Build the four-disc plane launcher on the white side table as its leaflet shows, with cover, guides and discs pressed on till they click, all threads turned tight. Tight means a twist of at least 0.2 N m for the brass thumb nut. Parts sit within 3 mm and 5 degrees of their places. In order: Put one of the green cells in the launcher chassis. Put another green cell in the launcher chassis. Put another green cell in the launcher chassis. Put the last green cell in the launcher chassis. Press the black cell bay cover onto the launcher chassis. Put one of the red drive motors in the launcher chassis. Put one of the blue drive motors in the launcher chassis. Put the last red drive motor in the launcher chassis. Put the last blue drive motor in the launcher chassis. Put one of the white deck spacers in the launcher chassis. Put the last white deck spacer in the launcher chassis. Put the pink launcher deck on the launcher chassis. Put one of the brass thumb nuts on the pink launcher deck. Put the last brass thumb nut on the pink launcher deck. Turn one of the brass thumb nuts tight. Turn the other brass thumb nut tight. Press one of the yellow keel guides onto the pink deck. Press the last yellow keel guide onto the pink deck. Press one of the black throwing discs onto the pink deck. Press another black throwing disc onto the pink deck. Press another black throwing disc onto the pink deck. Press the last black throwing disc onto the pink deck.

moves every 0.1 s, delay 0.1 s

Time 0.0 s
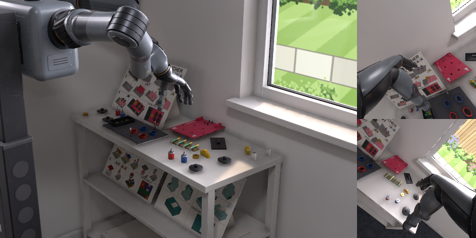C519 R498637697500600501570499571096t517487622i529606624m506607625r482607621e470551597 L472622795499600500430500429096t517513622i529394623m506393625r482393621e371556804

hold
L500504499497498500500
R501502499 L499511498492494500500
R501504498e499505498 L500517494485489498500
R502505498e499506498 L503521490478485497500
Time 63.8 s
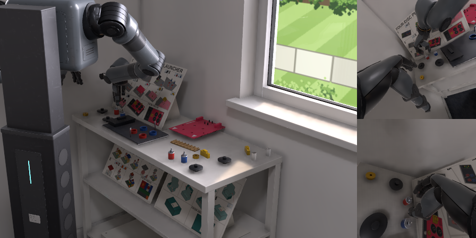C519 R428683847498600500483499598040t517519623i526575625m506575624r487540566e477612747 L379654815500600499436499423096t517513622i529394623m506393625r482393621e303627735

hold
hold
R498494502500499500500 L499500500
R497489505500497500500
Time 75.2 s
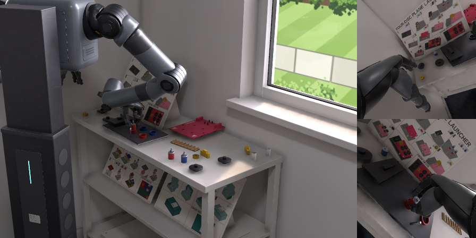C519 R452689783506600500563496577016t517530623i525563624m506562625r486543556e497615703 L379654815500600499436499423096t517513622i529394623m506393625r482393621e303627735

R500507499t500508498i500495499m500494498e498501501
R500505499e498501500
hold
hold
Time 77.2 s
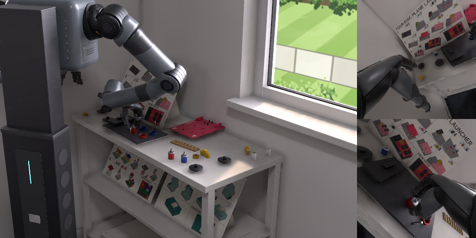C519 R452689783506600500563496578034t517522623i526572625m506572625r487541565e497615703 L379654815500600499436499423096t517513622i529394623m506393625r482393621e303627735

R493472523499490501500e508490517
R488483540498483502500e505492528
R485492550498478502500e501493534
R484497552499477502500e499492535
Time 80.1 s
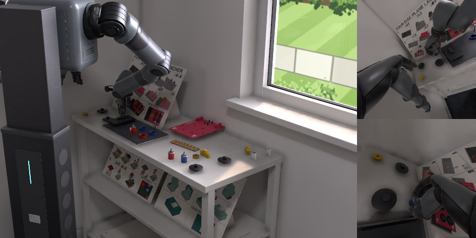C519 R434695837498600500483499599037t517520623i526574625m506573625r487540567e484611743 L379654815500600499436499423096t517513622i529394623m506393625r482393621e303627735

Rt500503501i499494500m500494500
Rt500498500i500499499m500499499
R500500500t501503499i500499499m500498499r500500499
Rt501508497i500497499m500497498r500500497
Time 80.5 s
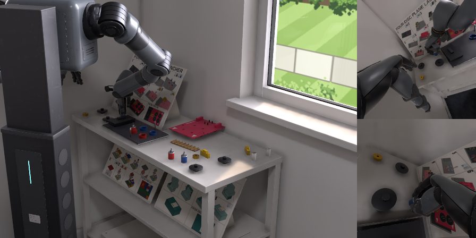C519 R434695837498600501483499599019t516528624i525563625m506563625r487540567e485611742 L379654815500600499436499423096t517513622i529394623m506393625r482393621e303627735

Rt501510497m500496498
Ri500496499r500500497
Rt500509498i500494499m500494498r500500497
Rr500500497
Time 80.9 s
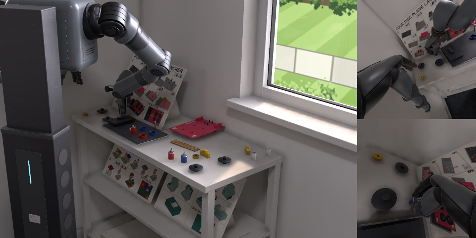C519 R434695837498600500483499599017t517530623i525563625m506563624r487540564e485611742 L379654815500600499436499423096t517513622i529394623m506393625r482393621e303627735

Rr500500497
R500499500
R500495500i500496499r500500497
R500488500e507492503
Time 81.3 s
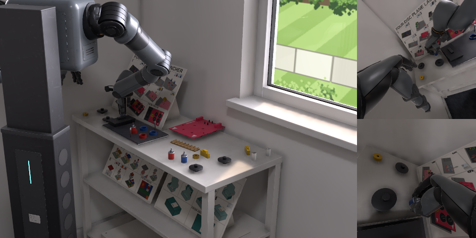C519 R434695837498600500483499599016t516529623i525562625m506562624r487540560e485611742 L379654815500600499436499423096t517513622i529394623m506393625r482393621e303627735

R501478500
R501468498499501500500r500501498
R505459492499504500500
R511457483500509500500
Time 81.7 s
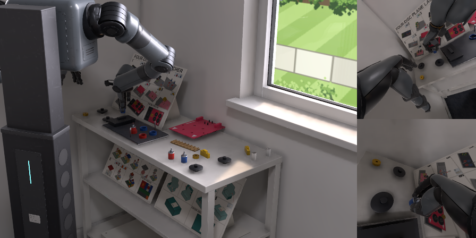C519 R435686837498600500484499599016t516529623i525562625m506562624r487541558e489606743 L379654815500600499436499423096t517513622i529394623m506393625r482393621e303627735

R520471467500517500500t501509498r500502499e526494471
R527489454500524500500e522502461
R531498449500527500500
R532500448499528500500
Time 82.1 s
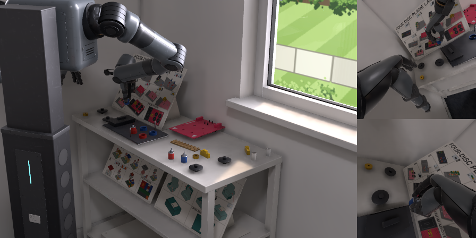C519 R443674824498600501507499600017t516529623i525562625m506562624r486543556e500603731 L379654815500600499436499423096t517513622i529394623m506393625r482393621e303627735

R531501448499528500500
R530502449500528500500
R527508454500525500500e506501465
R524516460499521499500e502501473
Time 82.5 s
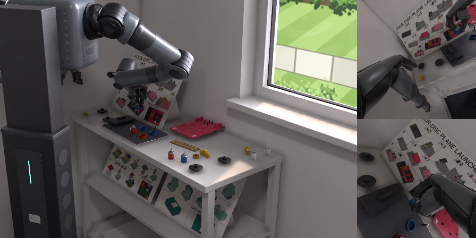C519 R456674803497600501546500589017t516529623i525562625m506562624r486543556e505606712 L379654815500600499436499423096t517513622i529394623m506393625r482393621e303627735

R515522476499513499500e498505484
R505522491
R500515498
hold
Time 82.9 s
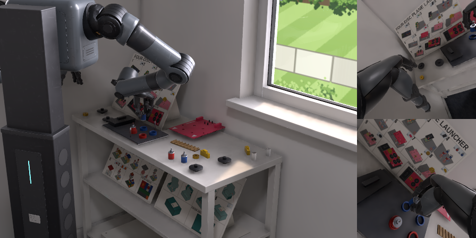C519 R463682792498600501563500578017t516529623i525562625m506562624r486543556e504607704 L379654815500600499436499423096t517513622i529394623m506393625r482393621e303627735

hold
hold
hold
R501507500501501500500
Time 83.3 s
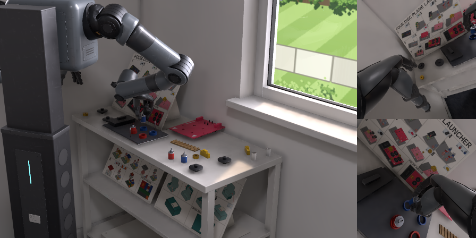C519 R463683791498600501563501578017t516529623i525562625m506562624r486543556e504608704 L379654815500600499436499423096t517513622i529394623m506393625r482393621e303627735

R501515500502501500500
R500517499
R500514499
R500511500t502510498m500496499
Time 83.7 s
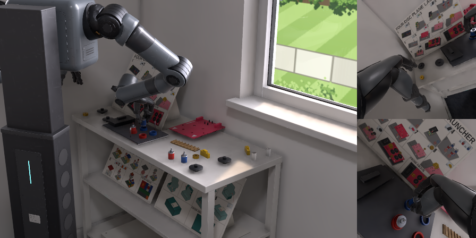C519 R463688792498600502564499577017t516529623i525562625m506562624r486543556e502610704 L379654815500600499436499423096t517513622i529394623m506393625r482393621e303627735

R500509500
R500508500
R500505500
Rt501507498
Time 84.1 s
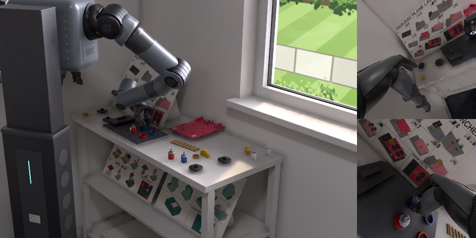C519 R463692792498600503564499577016t517530623i525563625m506563625r486543556e501611704 L379654815500600499436499423096t517513622i529394623m506393625r482393621e303627735

R500501499t501506498
Rt501507498
hold
Rt500506499i500497499m500497499
Rt500502500i500499500m500499500
Rt500499500i500501500m500501500
Rt500499500i500502500m500502500
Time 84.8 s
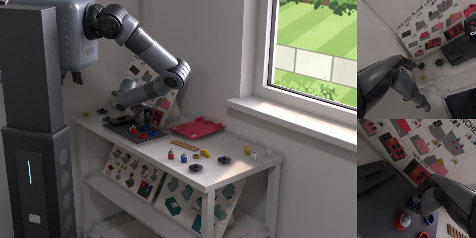C519 R463692792498600503564499577018t517529623i525563625m506563625r486543556e501612704 L379654815500600499436499423096t517513622i529394623m506393625r482393621e303627735

Rt500498500i500502500m500502500
Rt500498500i500503500m500503500
Rt500494500i501507500m500508500r500499502
Rt500494500i501508500m500511500r500499505
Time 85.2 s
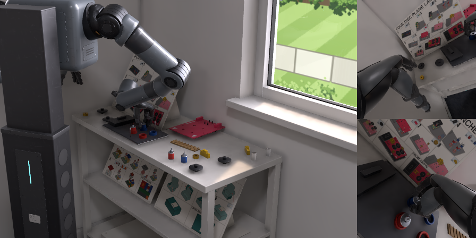C519 R463693791498600503564499577022t517526623i525566625m506565624r486543556e501612704 L379654815500600499436499423096t517513622i529394623m506393625r482393621e303627735

Rt500496500i501506500m500510500r500499505
Ri500502500m500503500r500499505
R500498500m500499500r500499505
R500491501r500499505
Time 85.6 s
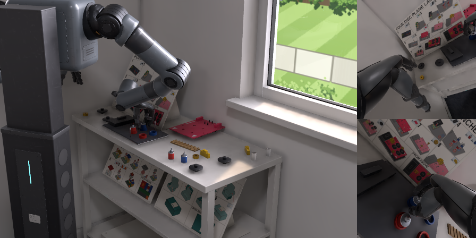C519 R463693791498600502564499577035t517522623i526572625m506574624r487541562e501612704 L379654815500600499436499423096t517513622i529394623m506393625r482393621e303627736

R500482500m500498500r500499504e507492500
R502471496500501500500e510487497
R505465489500504500500t500497500i500503500m500502500e512484491
R513472472499510500500m500503500e511483479
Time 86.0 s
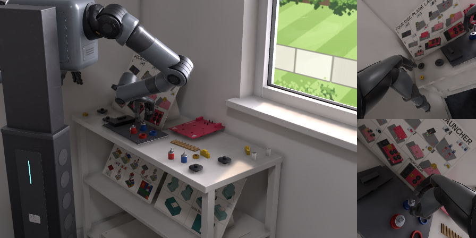C519 R463685791498600503564499577034t517521623i526572625m506572624r487540567e503608703 L379654815500600499436499423096t517513622i529394623m506393625r482393621e303627735

R520485456499516500500e510483468
R524494447499519500500e508482463
R525499444499520500500e506480463
R525500445499520500500e504477465
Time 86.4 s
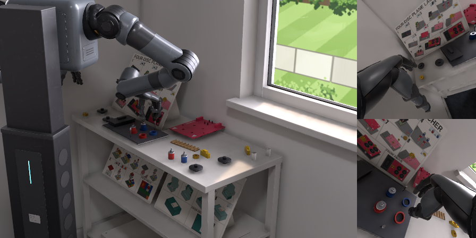C519 R472677772498600502580501559040t517519623i526575625m506575624r487540567e508601691 L379654815500600499436499423096t517513622i529394623m506393625r482393621e303627735

R525501445499520500500e504473468
R524501446499520500500
R524501445499520500500
R524500445499520499500
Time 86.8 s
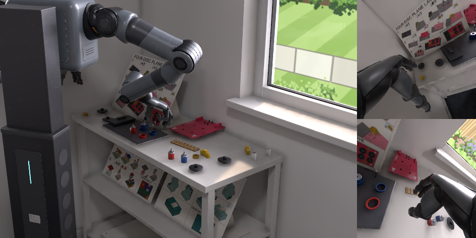C519 R483678748498600502594502533040t517519623i526575625m506575624r487540567e510589677 L379654815500600499436499423096t517513622i529394623m506393625r482393621e303627735

R524501446499519499500
R523504449499518500500
R520508456499515500500
R513514471499510500500e499493496
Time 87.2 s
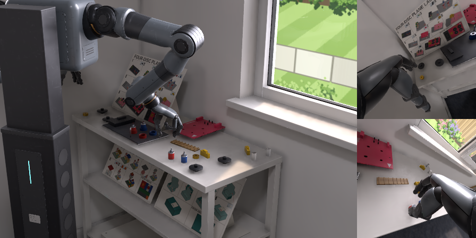C519 R493679725498600501600502506040t517519623i526575625m506575624r487540567e510574669 L379654815500600499436499423096t517513622i529394623m506393625r482393621e303627735

R506518487499505500500e498509499
R502512496
R500504499
hold
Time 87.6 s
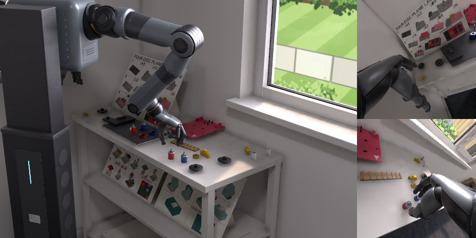C519 R496684720498600500600502499040t517519623i526575625m506575624r487540567e510574668 L379654815500600499436499423096t517513622i529394623m506393625r482393621e303627735

hold
R500510500
R500521500
R500523500
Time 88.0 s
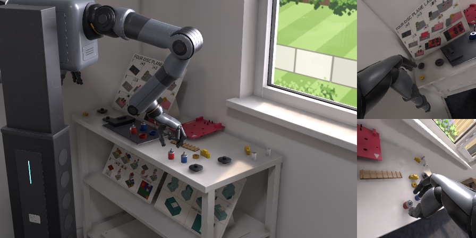C519 R496686720498600500600502499040t517519623i526575625m506575624r487540567e509576667 L379654815500600499436499423096t517513622i529394623m506393625r482393621e303627735

R500519500
R500514500500501499500
R500509500
R500504500
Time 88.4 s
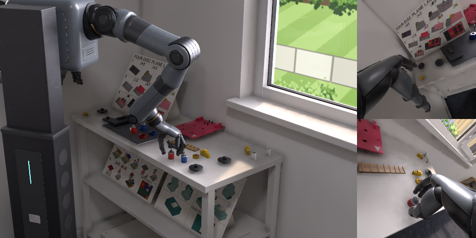C519 R496695720498600500600502498040t517519623i526575625m506575624r487540567e507584667 L379654815500600499436499423096t517513622i529394623m506393625r482393621e303627735

hold
hold
Rt500503500i500496500m500497500
Rt500509500i499490500m500492500
Rt500512500i499487499m500488500
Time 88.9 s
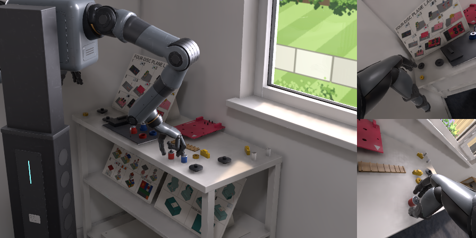C519 R496696720499600500600501498037t517520623i526573625m506574624r487540567e507585667 L379654815500600499436499423096t517513622i529394623m506393625r482393621e303627735

Rt500511500i499493499m500488500
Rt500503500i499494500m500495500
Rt500499500i500499500m500500499
Rt501503499i500497499m500500499r500500499
Rt501508497i500496498m500497498r500500497
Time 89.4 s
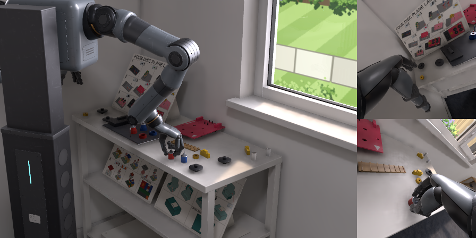C519 R496696720499600500600501498019t516528624i525564625m506563625r487540567e507585667 L379654815500600499436499423096t517513622i529394623m506393625r482393621e303627735

Rt501507498i500497499m500498499
Rt501504499m500498500r500500497
Ri500496499r500500497
Rt501505499i500495499m500497500r500500497
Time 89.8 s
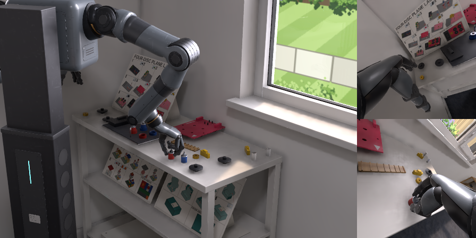C519 R496696720499600500600501498018t517529623i525564625m506563624r487540564e507585667 L379654815500600499436499423096t517513622i529394623m506393625r482393621e303627735

Rt500506499r500500497
Rt500507499r500500497
R500495500i500495499
R500489500t501508498m500497499r500501498
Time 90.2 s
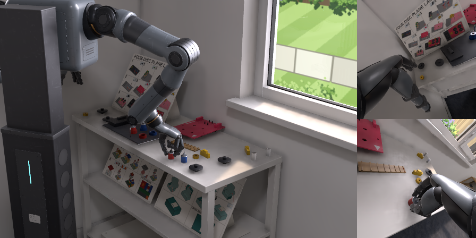C519 R496696720499600500600501498017t517529623i525563625m506562624r487540560e507585667 L379654815500600499436499423096t517513622i529394623m506393625r482393621e303627735

R500478500i500494499r500501498
R499467502500499500500t501508498e510470505
R493461510500494500500r500501499
R485461523500488500500t501509498m500496498r500501499
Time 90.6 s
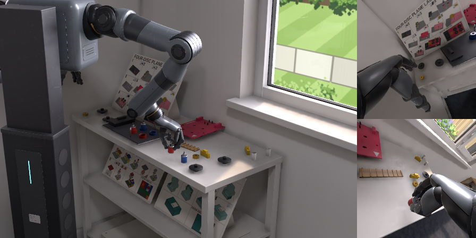C519 R496689720499600500600501498017t517529623i525563625m506562624r487541558e509577667 L379654815500600499436499423096t517513622i529394623m506393625r482393621e303627735

R476475537500481500500t501510498i499494498
R470490548500476500500r500501499
R466499552500473500500
R466500552500472500500e498536519 L500500500
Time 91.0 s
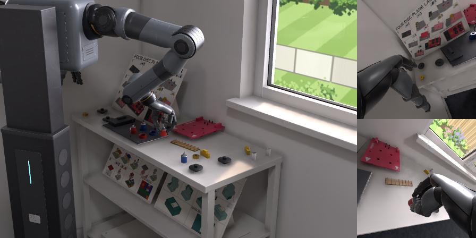C519 R486675734499600500597501524016t516529624i525563625m506562624r486542557e510578670 L379654815500600499436499423096t517513622i529394623m506393625r482393621e303627735

R467500552500472500500e499531524
R467501552501473500500e498529527
R469505548501475501500
R473509542500478501500
